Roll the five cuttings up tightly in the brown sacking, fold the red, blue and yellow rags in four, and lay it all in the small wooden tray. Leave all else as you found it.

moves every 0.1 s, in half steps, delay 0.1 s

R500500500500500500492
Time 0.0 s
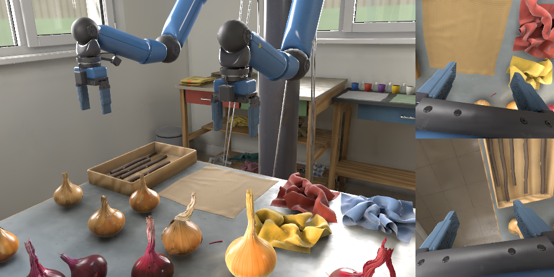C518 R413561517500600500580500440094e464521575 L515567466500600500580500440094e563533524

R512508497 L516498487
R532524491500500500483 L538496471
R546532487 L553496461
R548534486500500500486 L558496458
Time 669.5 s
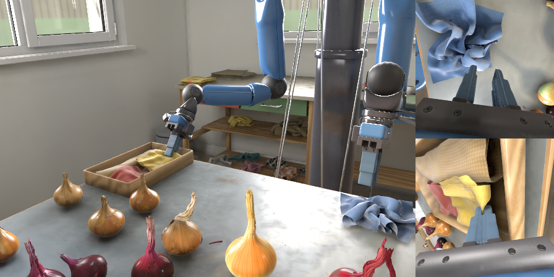C518 R465605527465577447543564564003e560559586 L586589432484596478442473423029e631560511

R500498500502500499511
hold
hold
R500500500
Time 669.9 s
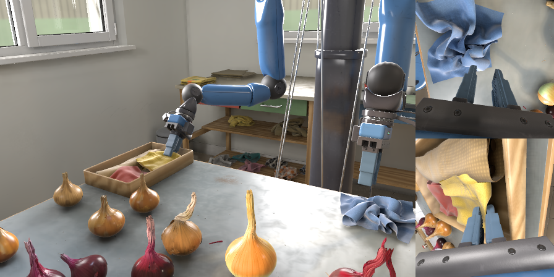C518 R465604527465577447543563564011e560559586 L586589432484596478442473423029e631560511

hold
R502496503502500499500
R504494507
R507488510
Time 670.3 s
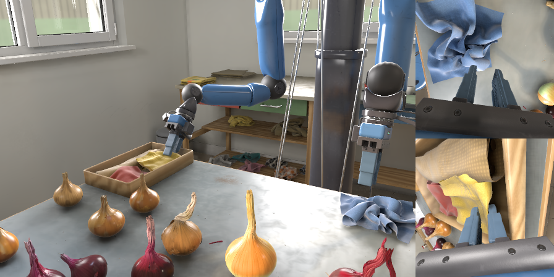C518 R465604527465578448543563565016e560559586 L586589432484596478442473423029e631560511

R510484512
R511480514502500499500
R510480515
R508478512
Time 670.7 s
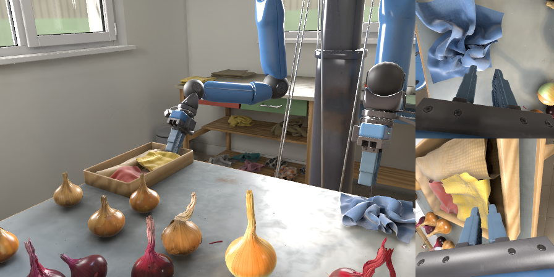C518 R467601529466578448544562565016e562559586 L586589432484596478442473423029e631560511

R504478507502500499504
R504480502503500498500
R503480498503500498506
R506480494503500498500
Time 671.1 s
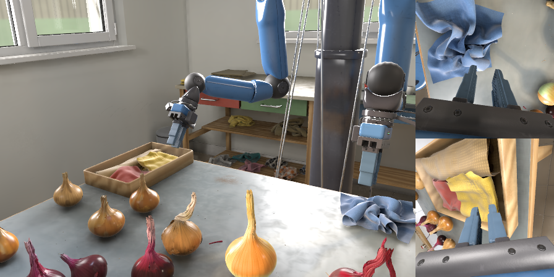C518 R468596531466579450544561566016e563559586 L586589432484596478442473423029e631560511

R507480493505500497503
R510480493505500497500
R513478491505500497503
R514478489505500497500
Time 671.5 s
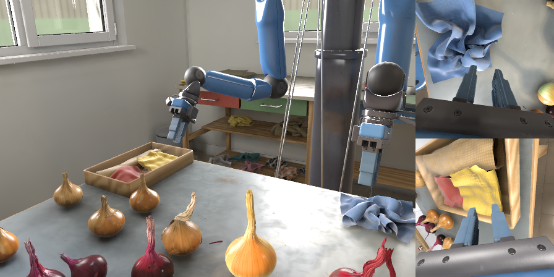C518 R470592530468582452545558568025e562559586 L586589432484596478442473423029e631560511

R511480488505498497500
R507488493
hold
hold
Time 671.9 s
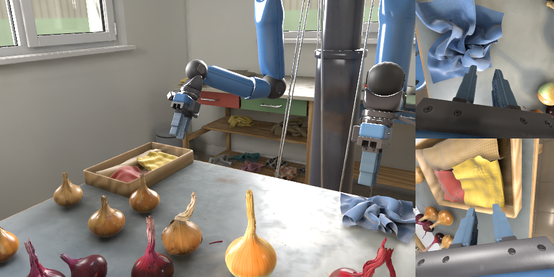C518 R472588528470584455546554570028e560559586 L586589432484596478442473423029e631560511

R521498484502506496500 L502496489
R543496467505510492500 L503494479
R552496459505510490500 L504494476
R552496459505512490500 L504494476
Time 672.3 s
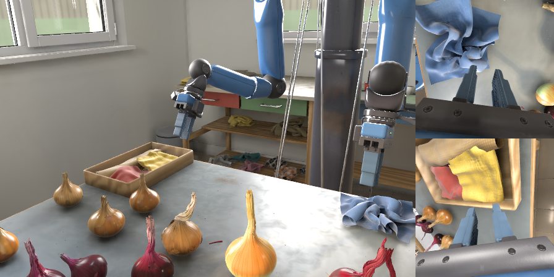C518 R477587524470586457550552569028e560559588 L586588430483596478442472423029e631560509

R551496460506512491500 L504494476
R552498462505510490503 L503494479502500499500
R552498462503510491500 L503496479
R551498460505510490500 L503496479
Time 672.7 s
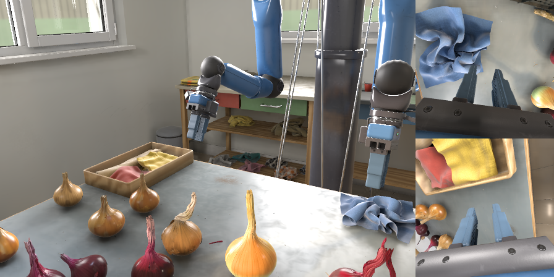C518 R488587515473589464560545566028e558559590 L587587425484596479442473423029e629559504

R552498459505510490500 L501496480
R554500458505512490500 L501496480
R555500460503514491500 L503496482502500499500
R555500460503518491500 L503498482
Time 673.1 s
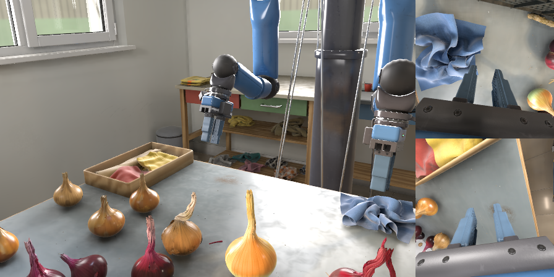C518 R500587507477592470569538562031e553560588 L588586420484596479442473423029e627559500

R557500459503520491500 L501498483
R559500459502520489500 L501496480
R561500461501520490500 L501498480
R561502461503520491500 L501498480502500499500
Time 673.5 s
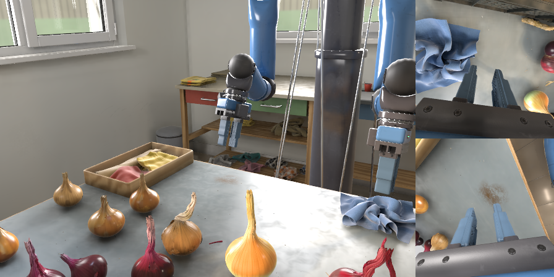C518 R513587497479595475580531552031e549560582 L588586416484597480442474423029e626558496

R562502460503520491500 L500496481
R562502460501520490500 L501498483
R563502462502520489500 L501498483
R563502464502520489500 L502496484501500497500
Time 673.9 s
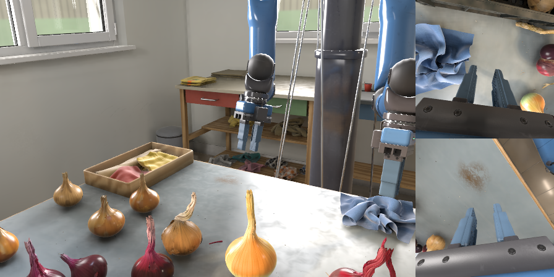C518 R527587489482596480589525539031e547560574 L588586412485597481442475423029e625557492

R563502464502520489500 L501498487
R561504465503520491500 L501500487
R559504467502520492500 L501498487
R559502467501522490500 L501498490
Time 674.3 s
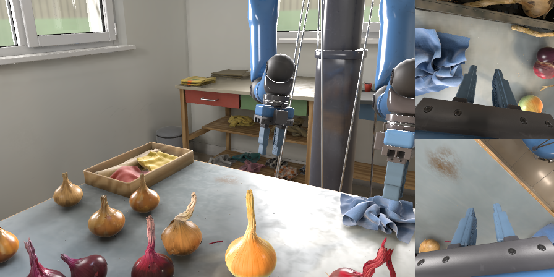C518 R541588481486598485595517525031e549559564 L588585408486597481441476423029e624556489

R556502469502522489500 L501498494502500499500
R555504471503520491500 L501498497
R554506473503518493500 L501500497
R552506474503518493500
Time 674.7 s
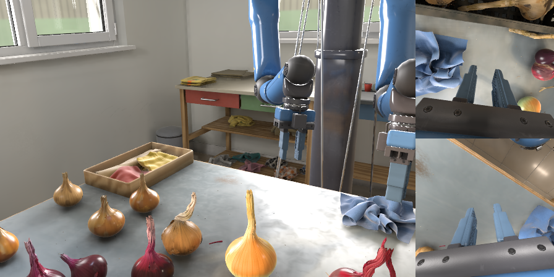C518 R554589474491599489599510509031e551556555 L589585407487597482441477422029e623555488

R550508475503518493500
R550512475504518495500
R550514477504516495500 L500498500
R550514477504516495500
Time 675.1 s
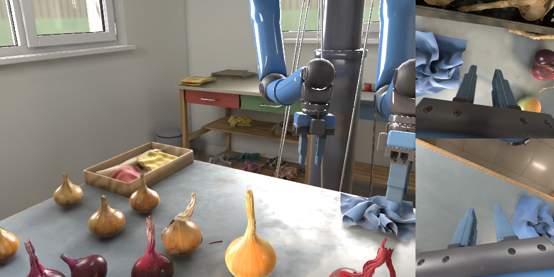C518 R565591468493600493600506495031e555554548 L589585406487597482441477422029e623555487

R548516479504518495500 L502500499
R547518481504518495500
R547520481503518493500
R546520482501518494500
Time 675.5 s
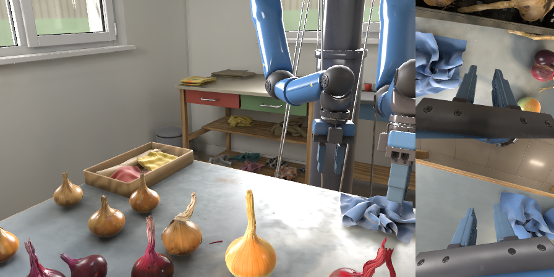C518 R576595463496600497598503482031e559550541 L589585406487597482441477422029e623555487

R544520483502518496500
R541518486504516495500
R526510493502510496500
R508504497
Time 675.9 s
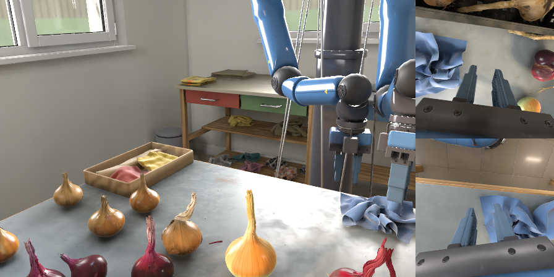C518 R586600459499600500595501469031e563547535 L589585406487597482441477422029e623555487

hold
hold
hold
hold
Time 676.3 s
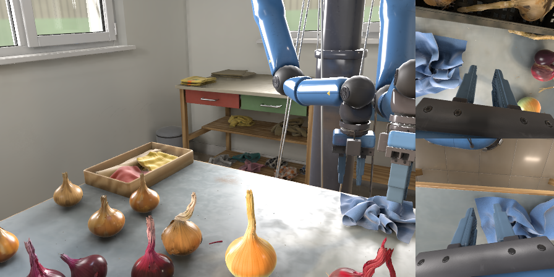C518 R587600459500600500594500467031e563546535 L589585406487597482441477422029e623555487

R502514499
R501530497
R501534497
R501528497
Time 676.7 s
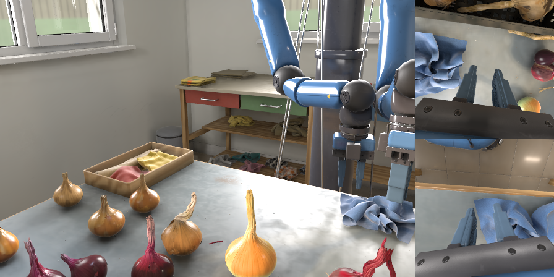C518 R587604459500600500594500467031e563546535 L589585406487597482441477422029e623555487

R500524500
R500520500
R500518500
R500514500
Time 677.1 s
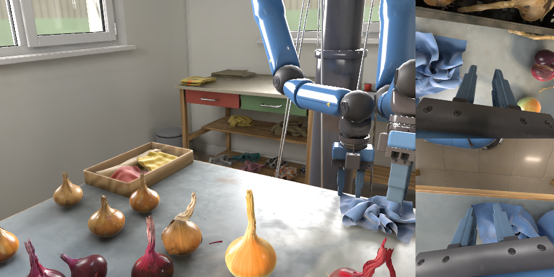C518 R587609458500600500594500467031e563546534 L589585406487597482441477422029e623555487

R500510500
R500506500
hold
R499506503500500500494
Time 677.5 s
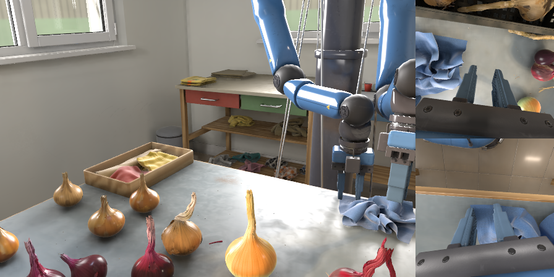C518 R587611458500600500594500467031e563546534 L589585406486597482441477422029e623555487

hold
hold
hold
hold
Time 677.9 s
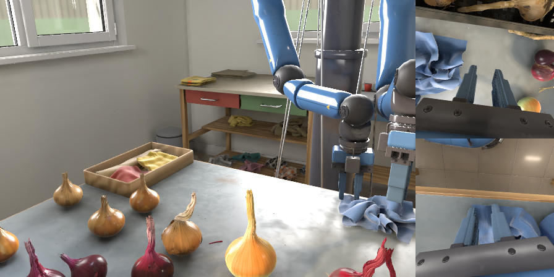C518 R587611458500600500594500467025e563546534 L589585406487597482441477422029e623555487

hold
R498506501500500500494
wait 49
R499506503500500500494
hold
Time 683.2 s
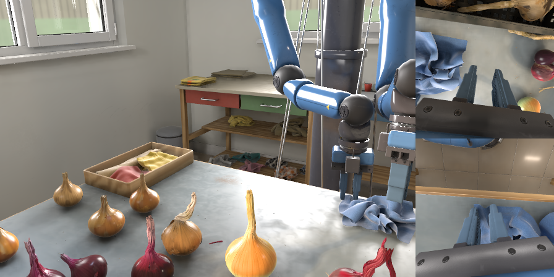C518 R587611458500600499594500467019e563546534 L589585406486597482441477422029e623555487

R498506501
R498506501503500501497
hold
R499506503500500500500
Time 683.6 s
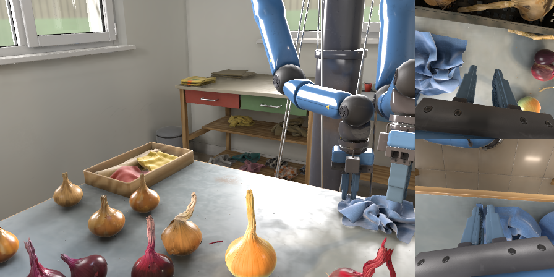C518 R587611458500600500594500467011e563546534 L589585406487597482441477422029e623555487

R499506503500500500496
R498504501
R498504501500500500497
hold
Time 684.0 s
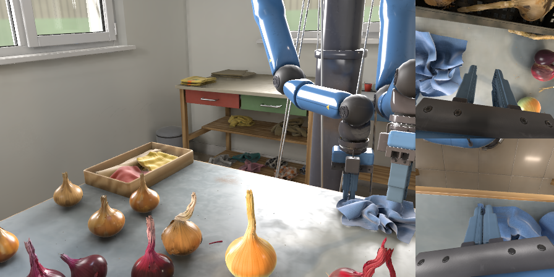C518 R587611458500600500594500467002e563546534 L589585406487597482441477422029e623555487

hold
hold
hold
R498502501500500500504
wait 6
R493494504501498502500
R487488506501496502500
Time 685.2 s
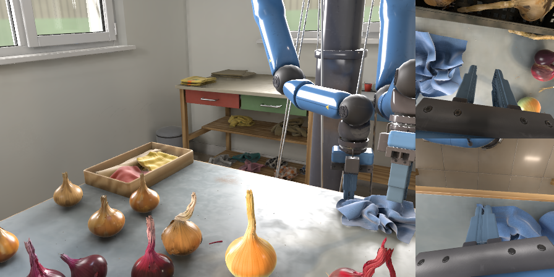C518 R587611458500600500594500467002e563546534 L589585406486597482441477422029e623555487

R485486507500494500500
R484486508500494500500
R479490509500492500500
R476494511500488500500 L498498501
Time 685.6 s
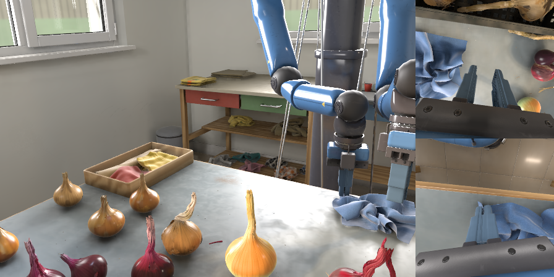C518 R584608460500600500596500471002e562547536 L589585406487597482441477422029e623555487

R473494510500486500500 L497500502
R470494512500486500500 L495500503502500499500
R466496514500486500500 L493500504
R466496514500486500500 L493500504
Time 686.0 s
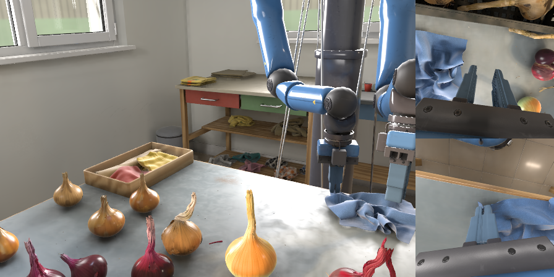C518 R578607462500600500598500480002e559550540 L588585407487598482441478422029e623555487

R465498516500484500500 L493502504
R464498514500484500500 L492502505
R464498514500486500500 L490500507502500499500
R464500511501486502500 L489500505
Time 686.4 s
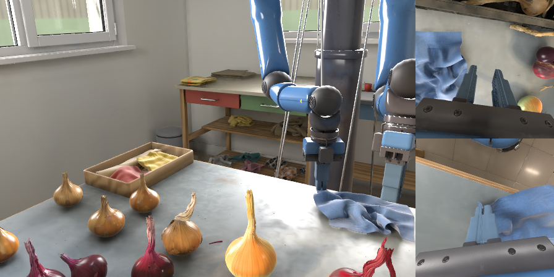C518 R570607465500600500600500492002e555552544 L587586408487598483441478422029e623555488

R464500511501484502500 L487500506
R464500511500482500500 L487502509502500499500
R465500508500480500500 L485502510
R462500508500480500500 L482502512502500499500
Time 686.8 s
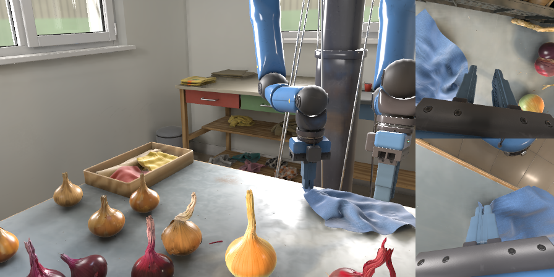C518 R562606468500600500600500504002e552553547 L584586409488598484441480422029e622555487

R461500506500482500500 L480502513
R461500506500482500500 L478502514502500499500
R461500506500480500500 L475502516502500499500
R460498504498480501500 L473502517502500499500
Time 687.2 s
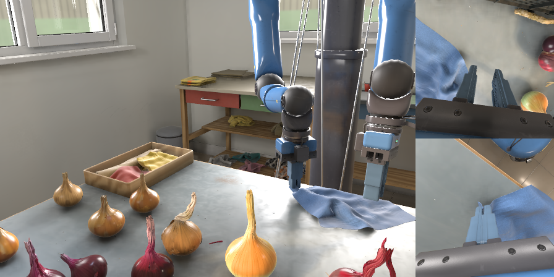C518 R553607469500600500598500519002e550554548 L579586412489598485441481422029e620555488

R462498503499482503500 L473502517502500499500
R462500503501482502500 L473502517
R460500504500480500500 L473502517502500499500
R462500503500480500500 L476502518
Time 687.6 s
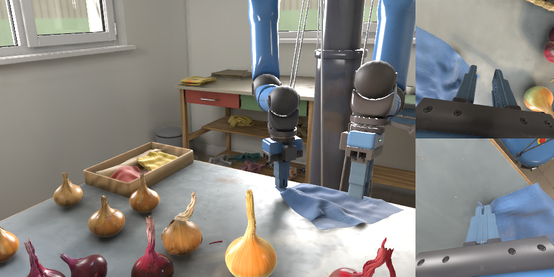C518 R545607470500600500594500534002e547554549 L573587415489598486441482422029e618555489

R462500503500482500500 L476502518502500499500
R462498503500482500500 L476502518
R463498502500484500500 L476502518502500499500
R463500502500486500500 L479502519503500498500
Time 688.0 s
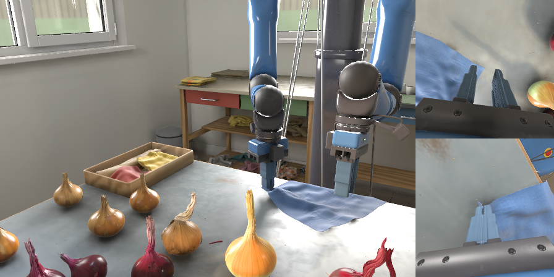C518 R536606470500600500588500547002e545554549 L567588419490599487441484421029e616554490

R464500504498488501500 L479504516
R463500502498488501500 L479504516502500499500
R463500502501488502500 L478502517
R465500501501488502500 L478502517502500499500
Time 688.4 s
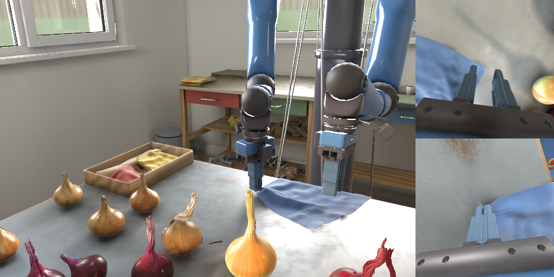C518 R528607471500600500583500556002e542554549 L563589423492599489440486421029e614554490

R465500501500488500500 L479502516
R465500501500488500500 L479502516502500499500
R465500501500490500500 L478502517503500498500
R465502501500488500500 L478502517
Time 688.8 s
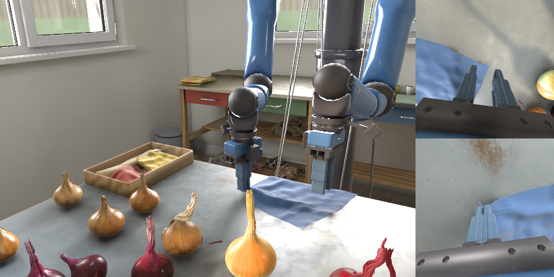C518 R520607471500600500577500563002e540554548 L558589427493599490440487421029e612554491

R465502501500488500500 L480504517502500499500
R465500501498488501500 L480504517502500499500
R465500501498488501500 L479504516502500499500
R465502501500488500500 L478504517502500499503
